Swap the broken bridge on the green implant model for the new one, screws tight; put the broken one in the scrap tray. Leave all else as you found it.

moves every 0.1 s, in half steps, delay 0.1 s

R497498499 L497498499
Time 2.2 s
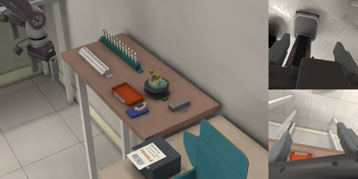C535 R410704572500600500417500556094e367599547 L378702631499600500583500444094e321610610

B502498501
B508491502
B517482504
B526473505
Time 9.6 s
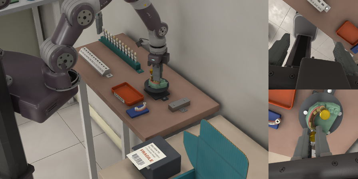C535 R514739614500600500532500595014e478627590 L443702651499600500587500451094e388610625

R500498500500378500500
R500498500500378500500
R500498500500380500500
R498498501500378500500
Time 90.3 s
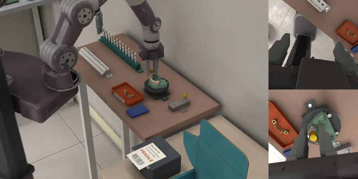C535 R508738623500600500593500536025e474627596 L443702651499600500587500451094e388611625

R497498499501378502500
R497498499500378500500
R497496499502378499500
R496496500500378500500
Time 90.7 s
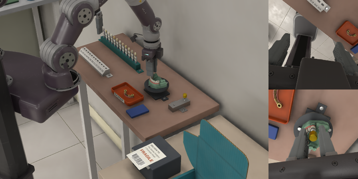C535 R508738623500600500531500595025e474627596 L443702651499600500587500451094e388611625

R496498498500378500500
R496498498500380500500
R497498499501378502500
R497498499500378500500
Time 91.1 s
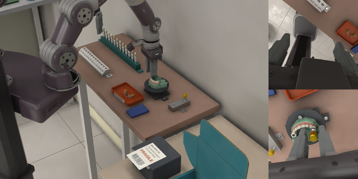C535 R508738623500600500447500585025e474627596 L443702651499600500587500451094e388611625

R497498499500378500500
R497496499500378500500
R497498499500376500500
R497498499500378500500e505496504 Le499502503
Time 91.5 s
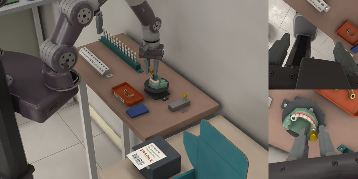C535 R508738624500600500401500513025e474627596 L443702651499600500587500451094e388611625

R497498499500378500500
R497498499502378499500
R497498499502378499500
R496496498500378500500
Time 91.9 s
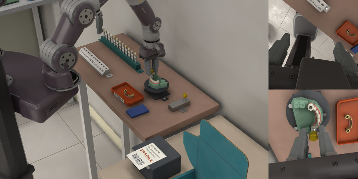C535 R508738624500600500427500432025e475626596 L443702651499600500587500451094e388611625

R496496498500378500500
R497496499500380500500
R497498499500394500500
R497498499500414500500
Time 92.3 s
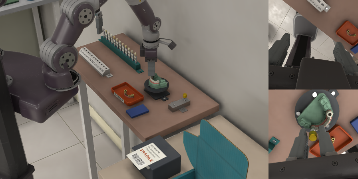C535 R508738623500600500506500400025e474626596 L443702651499600500587500451094e388611625

R497498499500448500500
hold
hold
R497498499500500500500
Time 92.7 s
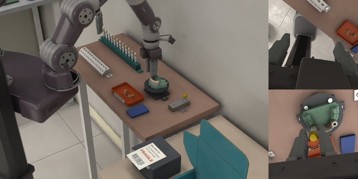C535 R508738624500600500545499411025e474626596 L443702651499600500587500451094e388611625

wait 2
R496498498502532499475
R496498498502566499500
R497498499500594500500
R497498499500612500500
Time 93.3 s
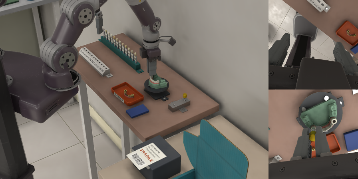C535 R508738623500600500516500401014e474626596 L443702651499600500587500451094e388611625

R497498499500622500500
R497498499500622500500
R497498499500622500500
R497498499500622500500
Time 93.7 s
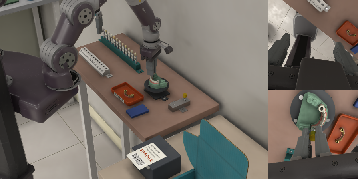C535 R508738623500600500444500417014e474626596 L443702651499600500587500451094e388611625

R497498499500622500500
R497498499500622500500
R496498498498620501500
R496498498498622501500
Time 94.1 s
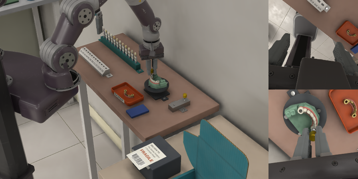C535 R508738623500600501401500490014e474626596 L443702651499600500587500451094e388611625

R496498498498622501500
R497498499498622501500
R497498499498622501500
R497498499498622501500
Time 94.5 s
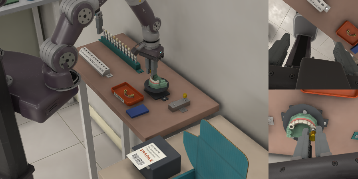C535 R508738623501600500429500570014e474626596 L443702651499600500587500451094e388611625

R497498499500622500500
R497498499500622500500
R497498499500622500500
R496498498500624500500
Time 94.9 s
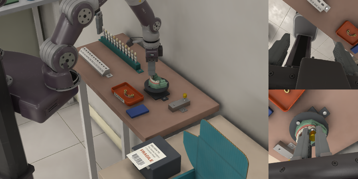C535 R508738623500600500508500600014e474627596 L443702651499600500587500451094e388611625

R496498498500624500500
R496498498498622501500
R497498499498622501500
R497498499500622500500
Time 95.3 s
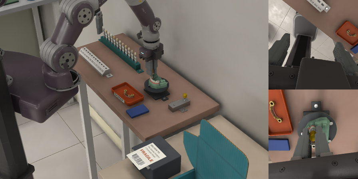C535 R508738623500600500582499557014e474627596 L443702651499600500587500451094e388611625

R497498499500622500500
R497498499498618501500
R496498498498606501500
R496498498500588500500
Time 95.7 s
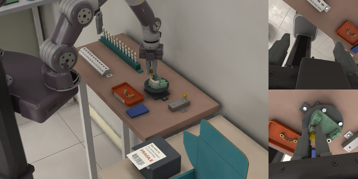C535 R508738623500600500597500474014e474627596 L443702651499600500587500451094e388611625

R496498498500552500500
hold
hold
hold
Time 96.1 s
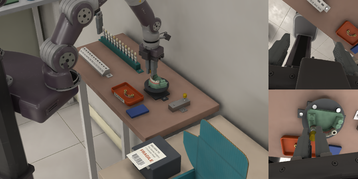C535 R508738623500600500578500437014e474627596 L443702651499600500587500451094e388611625

R497498499500468500511
R497498499500434500500
R497496499500406500500
R497496499500388500500
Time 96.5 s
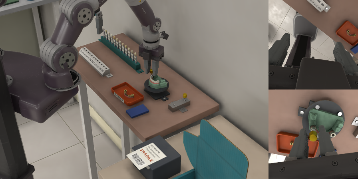C535 R508738623500600500589500455025e474627596 L443702651499600500587500451094e388611625

R497498499500380500500
R497498499500380500500
R497498499500378500500
R497498499500376500500
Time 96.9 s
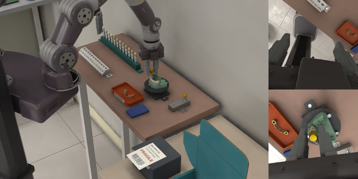C535 R508738623500600500593500536025e474627596 L443702651499600500587500451094e388611625

R496498498501378502500
R496498498501378502500e507496503 Le499502503
R497498499500378500500
R497498499500376500500
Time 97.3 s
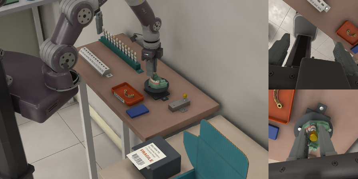C535 R508738623500600500532500595025e474627596 L443702651499600500587500451094e388611625

R497496499500378500500
R497496499502378499500
R497498499502380499500
R497498499500378500500
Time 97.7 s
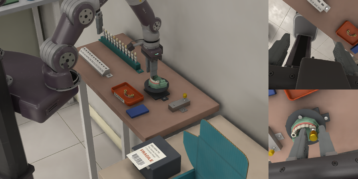C535 R508738623500600500447500585025e474626596 L443702651499600500587500451094e388611625

R497498499500378500500
R497498499500378500500
R497498499500378500500
R497498499500378500500
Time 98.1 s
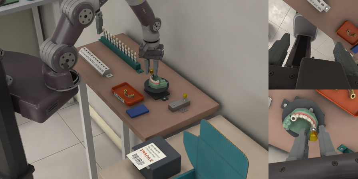C535 R508738623500600500401500513025e475626596 L443702651499600500587500451094e388611625

R496498498500378500500
R496498498500378500500
R497496499500378500500
R497498499502376499500
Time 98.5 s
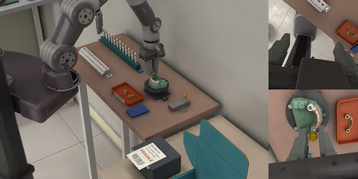C535 R508738623500600500426500432025e475627596 L443702651499600500587500451094e388611625

R497498499502378499500
R496498498500380500500
R497496499500392500500
R497498499500412500500
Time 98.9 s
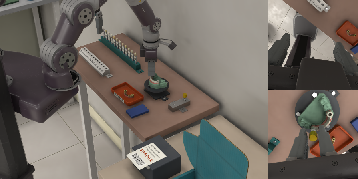C535 R508738623500600500505500400025e474627596 L443702651499600500587500451094e388611625

R497498499500448500500
hold
hold
hold
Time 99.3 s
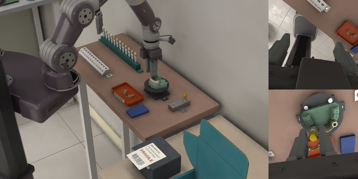C535 R508738623500600500545500411025e474627596 L443702651499600500587500451094e388611625

R497498499502532499475
R497498499500564500500
R496498498500590500500
R496498498500608500500
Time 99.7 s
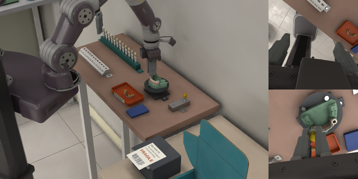C535 R508738623500600500525500403014e474627596 L443702651499600500587500451094e388611625

R497498499500616500500
R497498499500618500500
R497498499500616500500
R497498499500618500500
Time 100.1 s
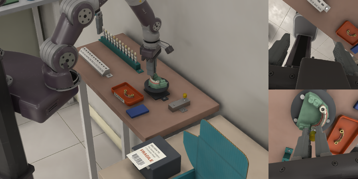C535 R508738623500600501448501414014e474627596 L443702651499600500587500451094e388611625

R497498499498616501500
R497498499498616501500
R497498499498616501500
R497498499498618501500
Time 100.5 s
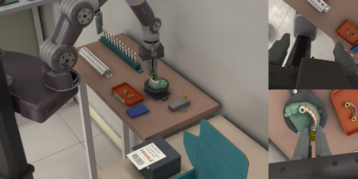C535 R508738623500600501402500481014e474627596 L443702651499600500587500451094e388611625

R497498499498616501500
R497498499498616501500
R497498499498616501500
R497498499498616501500
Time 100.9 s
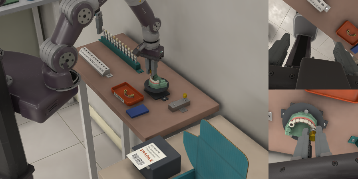C535 R508738623501600500421500561014e474627596 L443702651499600500587500451094e388611625

R497498499500618500500
R497498499500618500500
R497498499500618500500
R497498499500618500500
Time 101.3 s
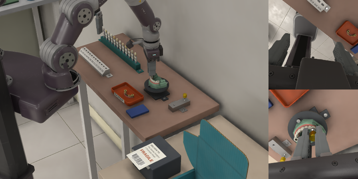C535 R508738623500600500492500600014e474627596 L443702651499600500587500451094e388611625

R497498499500616500500
R497498499500614500500
R497498499500616500500
R496498498498618501500
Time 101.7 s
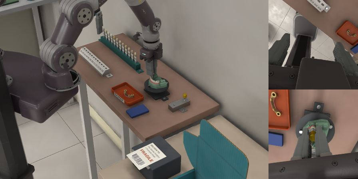C535 R508739624500600500569499573014e474627596 L443702651499600500587500451094e388611625

R496498498498612501500
R496498498498606501500
R496498498498596501500
R496498498498588501500
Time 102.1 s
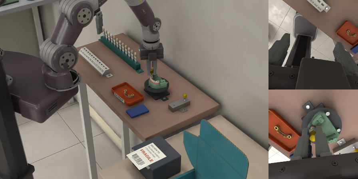C535 R508739624500600500600500501014e474627596 L443702651499600500587500451094e388611625

R496498498500584500500
R496498498500576500500
R496498498498548501500
R496498498498520501500
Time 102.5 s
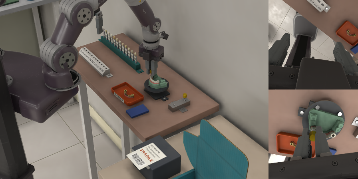C535 R508739624501600500583500444014e474627596 L443702651499600500587500451094e388611625

hold
hold
R496498498500468500511
R496498498500434500500e506496506 Le500502500
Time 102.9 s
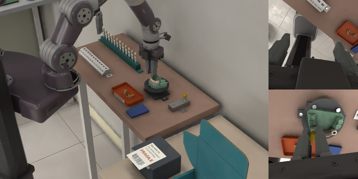C535 R508739624501600500577500437014e474627596 L443702651499600500587500451094e388611625

R496498498501404502500
R497496499501386502500
R498496501500380500500
R497498499500378500500
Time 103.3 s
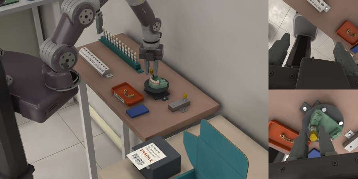C535 R508739623500600501600500493025e475626596 L443702651499600500587500450094e388611625

R497498499500378500500
R497498499500376500500
R497496499502378499500
R497498499502376499500
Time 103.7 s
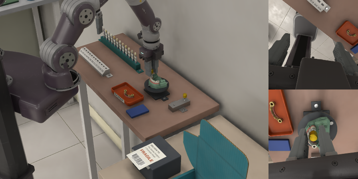C535 R508739623500600500569500572025e475627596 L443702651499600500587500451094e387611625

R497498499500378500500
R497498499500380500500
R497498499500378500500
R497498499500378500500
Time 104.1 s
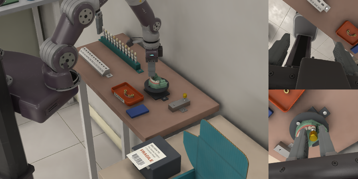C535 R508739623500600500488500599025e475627596 L443702651499600500587500451094e388611625

R497496499500378500500
R496496498500378500500
R496498498500378500500
R497498499500378500500
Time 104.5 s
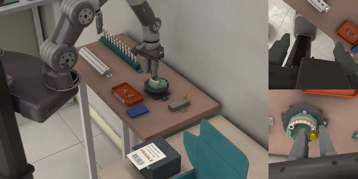C535 R508738623500600500416500554025e475626596 L443702651499600500587500451094e388611625

R497498499500380500500
R497498499500378500500
R497498499500378500500
R497498499502376499500
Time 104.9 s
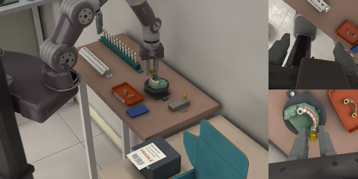C535 R508738623500600500405500470025e475627596 L443702651499600500587500451094e388611625

R496498498502378499500
R496498498500376500500
R497498499500378500500
R498498501500382500500
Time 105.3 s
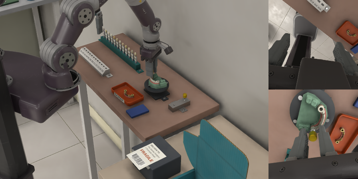C535 R508739623500600500463500407025e475627596 L443702651499600500587500451094e388611625

R497496499502394499500
R497496499502412499500
R497498499500448500500
R497498499500480500500
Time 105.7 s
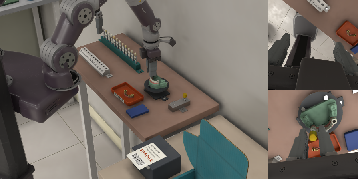C535 R508739623500600500537500407025e474627596 L443702651499600500587500451094e388611625

hold
hold
R497498499500532500475
R497498499500562500500
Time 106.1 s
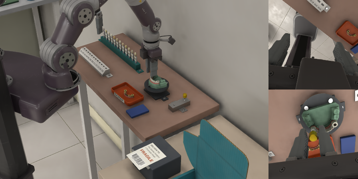C535 R508739623500600500545500411025e474627596 L443702651499600500587500451094e388611625

R496498498500578500500
R496498498500580500500
R496498498500582500500
R496498498500582500500
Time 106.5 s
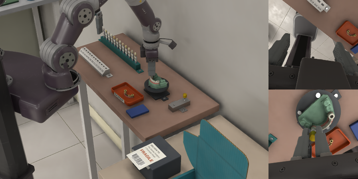C535 R508739623500600500497500400014e474627596 L443702651499600500587500451094e388611625

R497498499500582500500
R497498499500580500500
R497498499500582500500
R497498499498582501500
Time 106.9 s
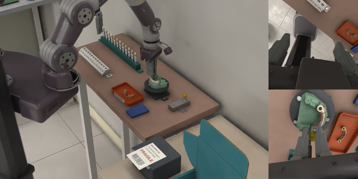C535 R508739623500600501442501418014e474627596 L443702651499600500587500451094e387611625

R497498499498582501500
R497498499498578501500
R497498499500486500500
hold
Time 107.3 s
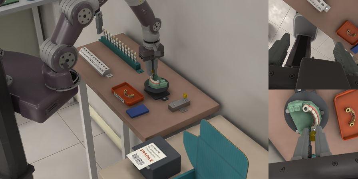C535 R508739623500600500407500464014e474627596 L443702651499600500587500451094e388611625

hold
hold
hold
R497498499500536500500
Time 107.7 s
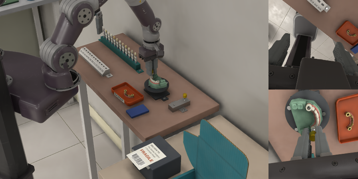C535 R508739623500600501416500446014e474627596 L443702651499600500587500451094e388611625

R497498499500574500500
R497498499498592501500
R497498499498588501500
R497498499500580500500
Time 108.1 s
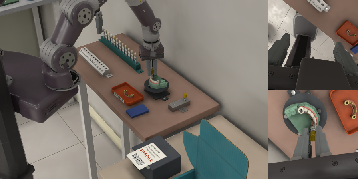C535 R508739623500600500401500484014e474627596 L443702651499600500587500451094e388611625

R497498499500568500500
R497498499500540500500
hold
R497498499500504500500
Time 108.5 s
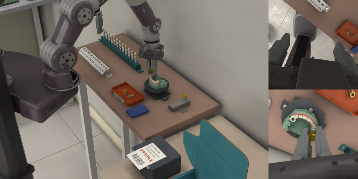C535 R508739624500600500404500529014e474627596 L443702651499600500587500451094e388611625

hold
R497498499500502500511
hold
hold
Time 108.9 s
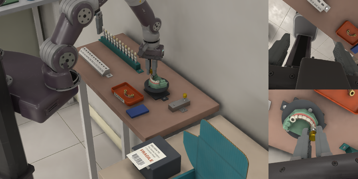C535 R508739624500600500405500530025e474627596 L443702651499600500587500451094e388611625

hold
R496494498
R496482498500492500500
R499466498500482500500
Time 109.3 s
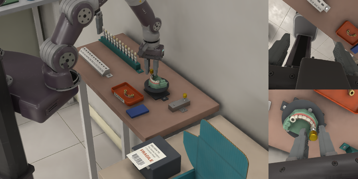C535 R508737624500600500404500528025e474626595 L443702651499600500587500451094e388611625

R508458490500470500500
R522456479500462500500
R546472461500458500500
R568492447500456500500
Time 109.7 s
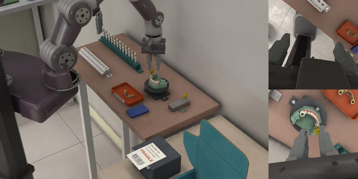C535 R512730621500600501400500508025e473623593 L443702651499600500587500451094e388611625

R581516437500456500500
R581530434499456498500
R578538436499456498500
R571542440499458498500
